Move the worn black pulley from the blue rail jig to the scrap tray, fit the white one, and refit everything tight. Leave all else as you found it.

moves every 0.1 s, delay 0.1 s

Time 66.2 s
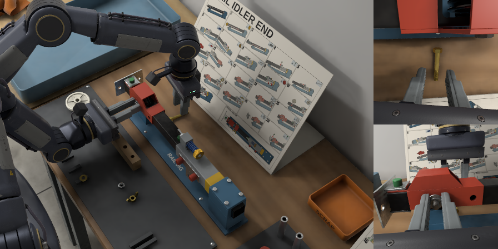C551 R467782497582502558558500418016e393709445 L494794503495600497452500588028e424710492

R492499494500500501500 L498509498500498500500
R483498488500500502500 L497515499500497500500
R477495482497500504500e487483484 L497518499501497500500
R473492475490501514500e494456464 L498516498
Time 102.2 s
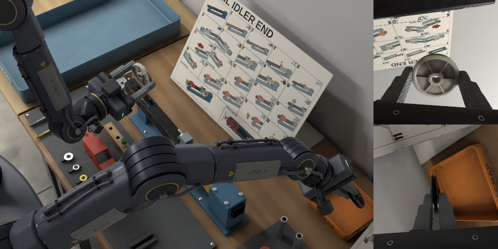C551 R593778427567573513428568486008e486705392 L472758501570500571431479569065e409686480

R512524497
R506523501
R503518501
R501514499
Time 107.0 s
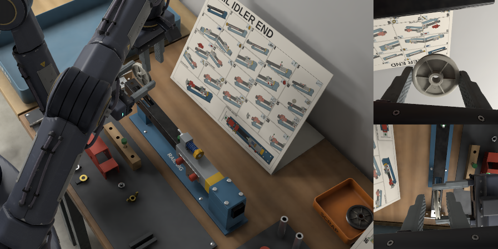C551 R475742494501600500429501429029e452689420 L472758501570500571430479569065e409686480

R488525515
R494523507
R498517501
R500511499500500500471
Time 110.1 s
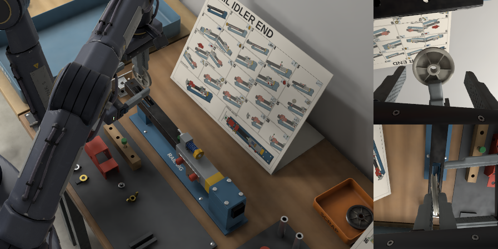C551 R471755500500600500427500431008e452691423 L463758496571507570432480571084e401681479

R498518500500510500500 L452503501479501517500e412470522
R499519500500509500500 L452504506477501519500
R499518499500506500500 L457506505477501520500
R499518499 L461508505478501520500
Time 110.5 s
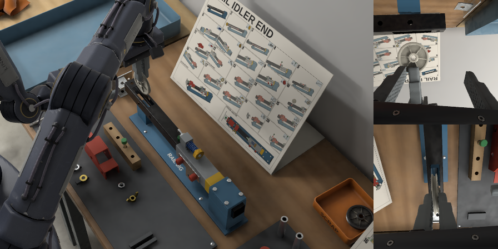C551 R471763500500600500419500441008e452693425 L444759496566542562437486576084e362671484

R500518499 L464509505478501520500
R500515499 L467511505479500520500
R500512499 L472512504480500520500
R500511499 L473515504481501521500
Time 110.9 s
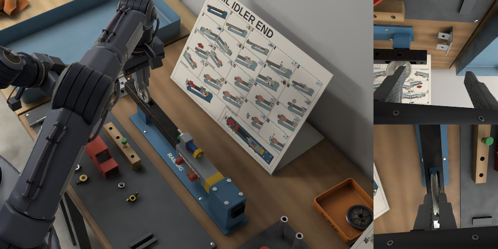C551 R470770500500600500418500442008e453694425 L430764498550575544440493580084e338672480

R500511498 L472516505480501523500
R500512499 L465525507477501527500
R500514499 L460534506475501529460
R500513499 L466544503481501521460
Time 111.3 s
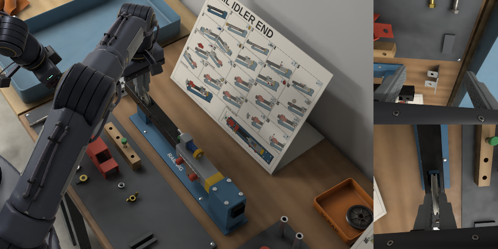C551 R471774500500600500418500442008e454695426 L419770501525594521442497581084e340672480

R500509499500500500514 L475549500490500512460
R499504498 L485542498497500505500
L493529498
L498514498500500500460
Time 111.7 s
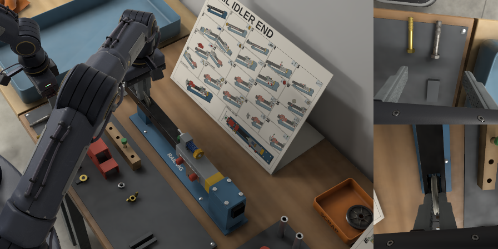C551 R471778500500600500418500442008e454696427 L408790502505600503442500582064e357672489

L500504499500500500472
hold
hold
hold
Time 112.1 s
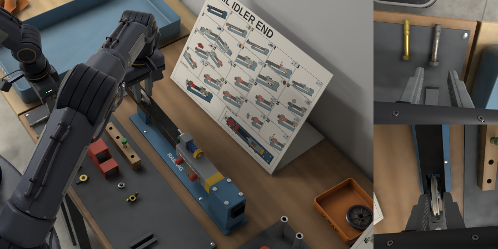C551 R471778500500600500418500442022e454696427 L408793502505600503442500582029e358673489

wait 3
L500499498
L501499497
hold
hold
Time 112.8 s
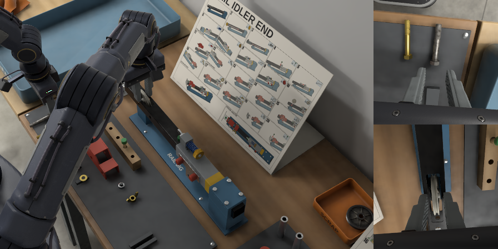C551 R471778500500600500418500442022e454696427 L408792502505600503442500582029e358672489

hold
R500490499
R499481498
R495472495
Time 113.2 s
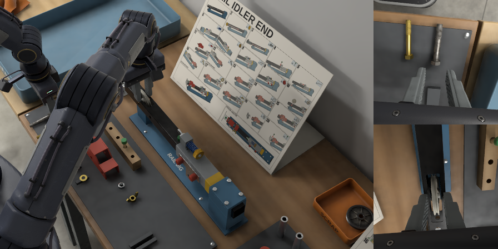C551 R471776500500600500418500442022e454695426 L408792502505600503442500582029e358672489

R490469489500500500533
R480477477
R470488466
R465499460
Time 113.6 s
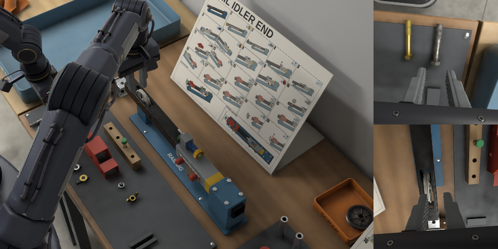C551 R465766494500600500418500442033e450686417 L408792502505600503442500582029e358672489

R464506459
R465515460500500500500
R467523462
R472528467
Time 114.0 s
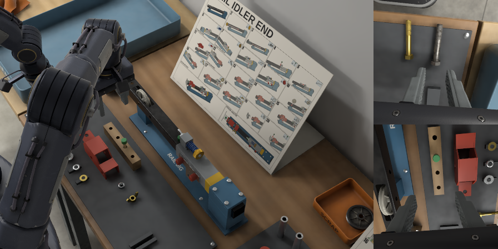C551 R452769479500600500418500442055e447679407 L408792502505600503442500582029e358673489

R477529473
R487524483
R494518492
R498510497
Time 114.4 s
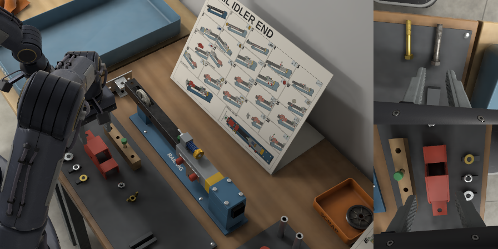C551 R443780468500600500418500442055e445677404 L408792502505600503442500582029e358673489

hold
hold
hold
R500505500 L500504499
R500511500 L500509499500501500500
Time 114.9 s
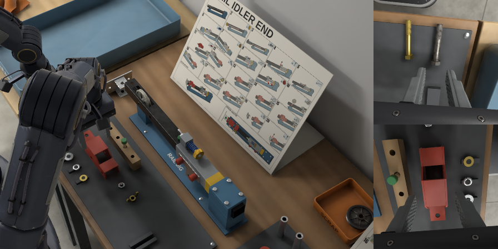C551 R443783468500600500418500442055e445678406 L408792502505600503442500582029e359673490

R500518500 L500515499
R499522500e499506514 L500518498
R499520499 L500516498
R499513499 L499510499
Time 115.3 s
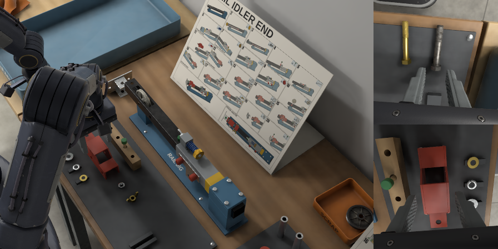C551 R443791468500600500418500442055e445680411 L409799502505600503443500582029e365674493

R500506499 L499504499
hold
hold
R499499499500500500460 L500499499500500500471
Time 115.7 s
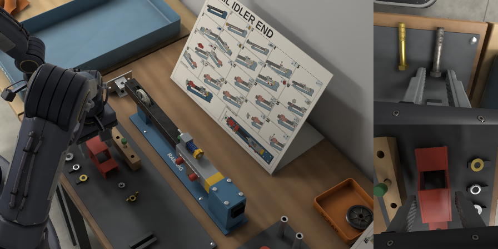C551 R443794468500600500418500442055e445681412 L409801502505600503443500582029e367675493

R499499499500500500460
R499499499501500500460
R500499499501500500460
R500500499500500500461
hold
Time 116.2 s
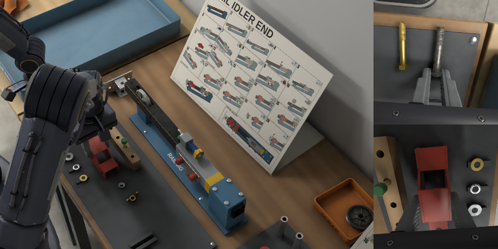C551 R443794468500600500418500442039e445680412 L409801502505600503443500582013e367675494

hold
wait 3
R500495499 L500496499
R500488499 L500490499
R499474499 L501477500
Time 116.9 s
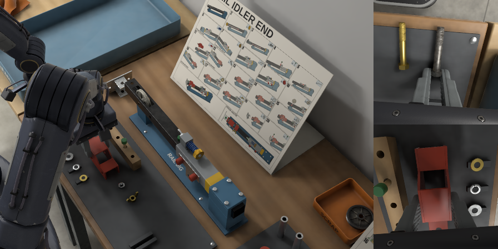C551 R443793468500600500418500442039e445680412 L409801502505600503443500582013e366675493

R499462499 L502466500
R502455502 L503458501
R507455508 L505454503
R517463520 L511458507
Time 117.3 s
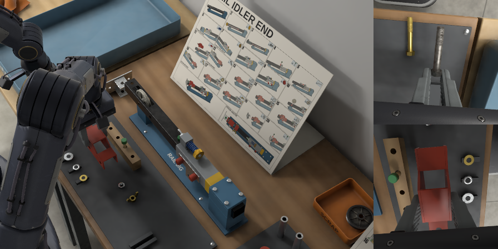C551 R443778469500600500418500442039e444676403 L410786502505600503443500582013e352672486

R527471531 L519464513500500501500
R535476540 L531472521499500502500
R536480541 L539479527499500503500
R538486541 L543482530499499502500
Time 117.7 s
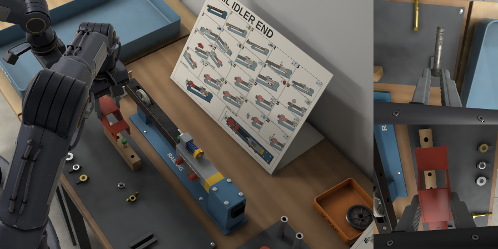C551 R455766483499600500418499442039e448681412 L419772509503600502443500582013e357672488

R537493539 L541484529499499502500
R532503532 L534486523
R523511522 L524491515499500501500
R513514511 L512494507
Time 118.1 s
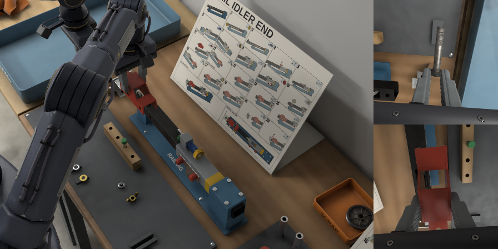C551 R469765498499600499418499442039e452692424 L435766521500600500442500582013e369675494

R504512503 L504497502
R499506498
R499501498
hold
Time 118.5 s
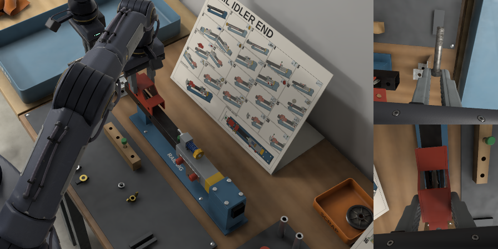C551 R471770500500600500418500442039e453694425 L437765522500600500442500582013e370676494

R500499499
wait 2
R499499499
R499501499
R499503499
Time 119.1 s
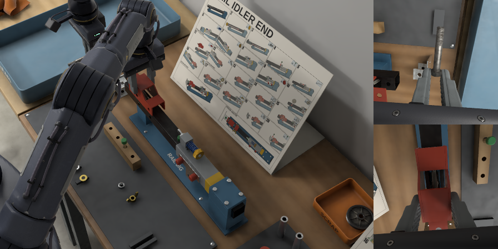C551 R471770500500600500418500442039e453694425 L437765522500600500443500582013e370676494

R499504499
R500504499
R500503499
hold
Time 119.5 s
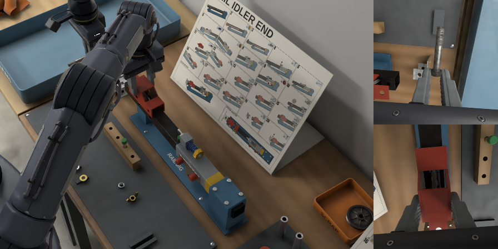C551 R471772500500600500418500442039e453695426 L437765522500600500443500582013e370676494

hold
hold
R499501498
R499505498
R500510499
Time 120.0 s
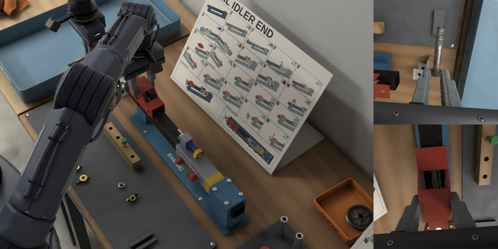C551 R471773500500600500418500442039e453695426 L437765522500600500443500582013e370676494

R500512499
R500510499
R499506498
hold
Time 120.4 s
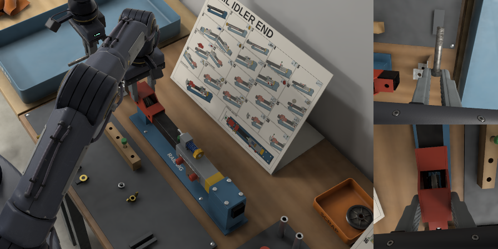C551 R471778500500600500418500442039e454696427 L437765522500600500443500582013e370676494

hold
R500499499
hold
R500500499500500500516
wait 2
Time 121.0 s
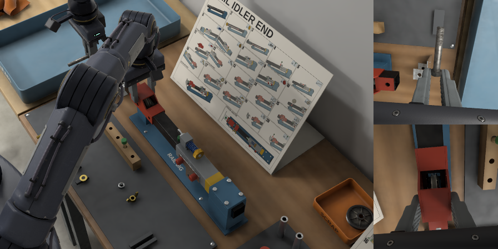C551 R471779500500600500418500442040e454696427 L437765522500600500443500582013e370676494

hold
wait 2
R499498499
R499491499
R499482498 L501499500
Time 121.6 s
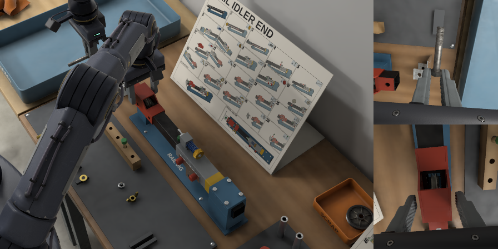C551 R471779500500600500418500442055e454696427 L437765522500600500443500582013e370676494

R495473493 L510499504
R489469487 L522499510
R479474476500498500500 L537499517
R470484466500493500478 L548499522
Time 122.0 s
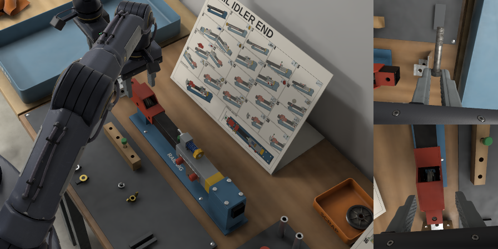C551 R468768497500600500418500442055e451689420 L443765525500600500443500582013e378679497

R465497464500480500500 L553499518
R463505467500467500500 L553499509
R463510471500457500500 L553499492501500499500
R462512472500452500500 L552500478
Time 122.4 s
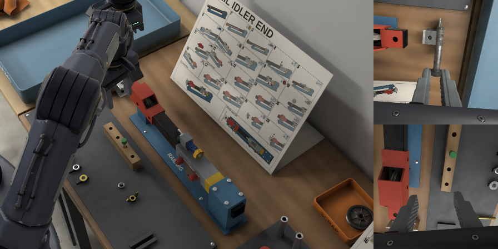C551 R453768483500600500443500418036e450681408 L465765532499600499442500582013e397689500

R463515474500452500500 L549502469
R462519476499452500500 L546505466
R463526479499454501500e501501502 L537515466
R463534482500457501500e502505510 L526525470
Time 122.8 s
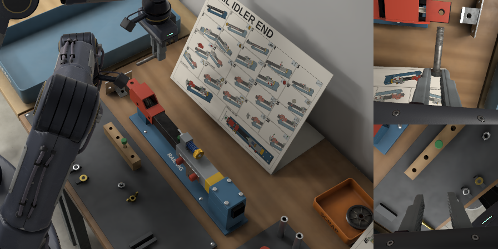C551 R438775473500600500508500400033e450680405 L485767520500600500442500582013e412697495

R467539486500463501500 L513534481
R472540489500469501500 L504538491
R483531494500481501500 L499531499
R492522497500492500500 L498520500
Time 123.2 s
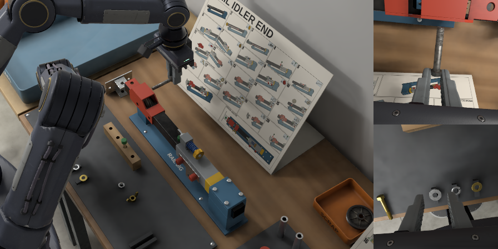C551 R426790468499600499555500416033e451684413 L490781513500600500442500582013e417702494

R497511499 L499508499
R499503499
hold
L499499499
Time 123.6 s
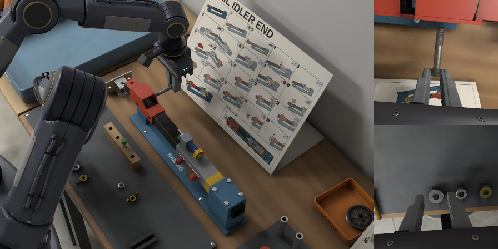C551 R425795467499600499557500418033e451685415 L490785513500600500442500582013e417702495

R500500500
R500504500 L498499498
R500509499 L497499498
R499512499 L495499497
R499511499 L494499496
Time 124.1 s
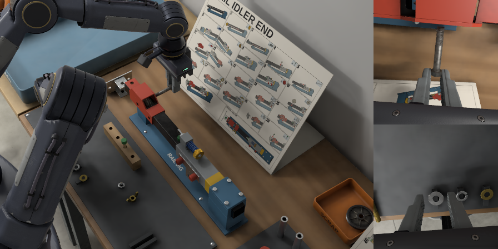C551 R425797468499600500557500418033e451685416 L489785513500600500442500582013e417702495

R499506500 L495499496
L497499497
L498499498
hold
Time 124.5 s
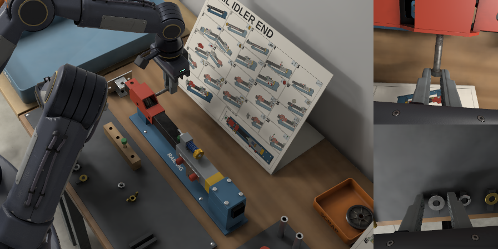C551 R425800468499600499557500418033e451687418 L488785512500600500442500582013e415700494

hold
R500499499500500500467
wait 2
R499500499
hold
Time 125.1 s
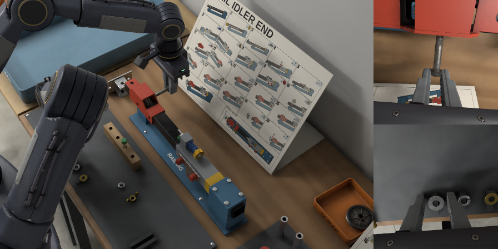C551 R425799468499600499557500418025e451687418 L488785512500600500442500582013e415700494

hold
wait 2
R499494499 L497499498
R501486500501500499500 L495499496
R506474504505500493500 L491499493
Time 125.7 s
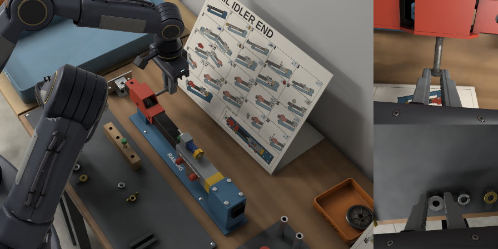C551 R425797468500600500557500418023e451686416 L487785511500600500442500582013e415699494

R513465509510500485500 L488499491
R524464516518500473500 L485499490
R534467522525500463500 L484499489
R538472525529500457500 L485500489
